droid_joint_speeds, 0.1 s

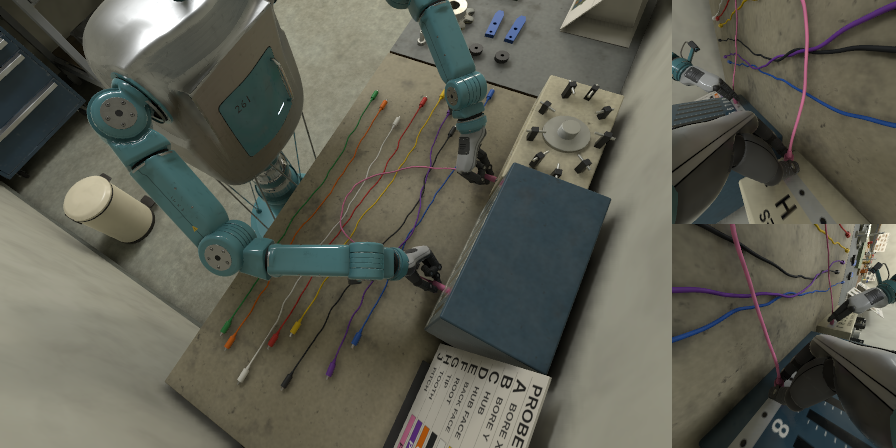R joints 56 21 -45 65 56 -50 -91, 681 -154 47, 74 -16 -65, -3 97 -26, 0, tips 17 36 124, 16 57 125, 7 45 63. L joints 89 27 -112 64 101 -19 -82, 678 154 45, 73 15 -67, 5 96 26, 0, tips 18 -37 124, 16 -58 125, 7 -45 63. Torso joints 334. Base. Camera 660 -356 821, -30 26 -92, 85 51 -13

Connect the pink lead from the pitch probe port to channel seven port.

[0.12, -0.09, -0.20, 0.00, -0.46, -0.19, 0.28, 1.00, 0.000, 0.000, 0.000, 0.000, 0.000, 0.000, 0.000, 0.000, 0.000, 0.26, -0.23, -0.46, 0.05, -0.55, -0.07, 0.75, 1.00, 0.000, 0.000, 0.000, 0.000, 0.000, 0.000, 0.000, 0.000, 0.000, -0.002, 0.000, 0.000, 0.00]
